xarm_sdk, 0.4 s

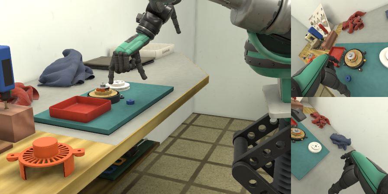R 429 -280 207, 0 0 -100, 100 0 0, 72, tips 15 -12 123, 16 105 124, 6 44 74, -10 40 67, -22 39 60. L 476 33 96, -1 1 -100, -78 -62 1, 65, tips 15 9 124, 15 -98 125, 6 -43 74, -10 -40 66, -21 -40 59. Base. Camera 170 1009 339, 24 -93 -28, -97 -24 -2
right.set_servo_cartesian([428.8, -279.6, 207.1, -180.0, 0.0, 90.1])
right.set_gripper_position(636)
right.move_thumb(15.1, -12.3, 123.0)
right.move_index(15.6, 105.5, 123.8)
right.move_middle(5.9, 43.7, 74.4)
right.move_ring(-10.1, 39.8, 66.5)
right.move_little(-21.7, 39.2, 60.1)
left.set_servo_cartesian([476.1, 33.2, 96.3, 179.7, 0.8, -51.6])
left.set_gripper_position(578)
left.move_thumb(15.3, 9.5, 123.7)
left.move_index(15.3, -98.4, 125.3)
left.move_middle(5.9, -43.2, 74.4)
left.move_ring(-9.9, -40.3, 66.0)
left.move_little(-21.5, -39.5, 59.2)
base.move(0.0, 0.0, 0.0)

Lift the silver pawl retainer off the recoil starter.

right.set_servo_cartesian([428.9, -279.4, 207.0, -180.0, 0.0, 90.1])
right.move_thumb(14.9, -12.0, 123.1)
right.move_index(15.7, 105.6, 124.2)
right.move_middle(5.9, 43.6, 74.3)
right.move_ring(-9.9, 40.4, 67.2)
right.move_little(-21.0, 39.2, 60.8)
left.set_servo_cartesian([515.6, 27.6, 108.8, 180.1, 0.4, -68.3])
left.set_gripper_position(371)
left.move_thumb(15.4, -7.2, 124.6)
left.move_index(15.3, -81.3, 125.6)
left.move_middle(5.9, -43.2, 74.2)
left.move_ring(-9.9, -40.4, 66.1)
left.move_little(-21.3, -39.5, 58.9)
base.move(0.0, 0.2, 0.0)
